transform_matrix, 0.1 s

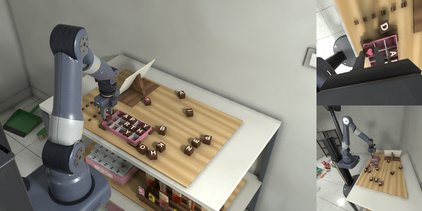R 410 150 90, 1 15 -99, 100 -2 0, 29. Base. Camera -393 -717 1085, 62 46 -63, 59 -81 0
matrix: 0.021 1.000 0.008 0.410 0.989 -0.022 0.149 0.150 0.149 0.005 -0.989 0.090; gripper: 0.029
base: 0.000 0.000 0.000

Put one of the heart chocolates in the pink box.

matrix: 0.022 1.000 0.007 0.409 0.989 -0.023 0.145 0.149 0.146 0.003 -0.989 0.090; gripper: 0.027
